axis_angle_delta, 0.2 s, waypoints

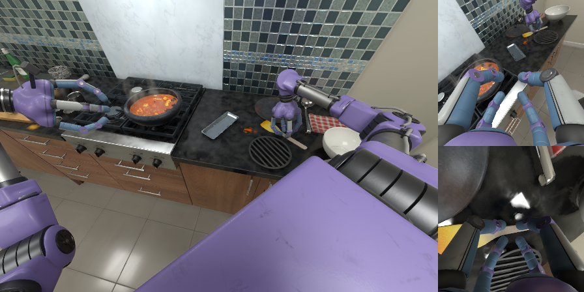R 379 -688 13, -32 -4 -95, -75 62 22, 37, tips 0 -29 178, 29 0 178, 0 28 178, -25 1 176. L 670 30 288, 2 -86 -50, -87 -26 41, 49, tips 0 35 179, 35 0 179, 0 -34 179, -35 0 179. Camera 84 -44 604, 54 -37 -76, -57 -82 0

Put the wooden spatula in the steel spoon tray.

right position: 1.4 0.3 -0.3; rotation: 0.07 -1.00 0.00 3.2; gripper: 4.2; thumb: 0.0 -0.2 0.1; index: 0.2 0.0 0.1; middle: 0.0 0.3 0.2; ring: -0.8 -0.1 0.4
left position: 0.0 0.0 0.0; gripper: 5.0; thumb: 0.0 0.0 0.0; index: 0.0 0.0 0.0; middle: 0.0 0.0 0.1; ring: 0.0 0.0 0.0
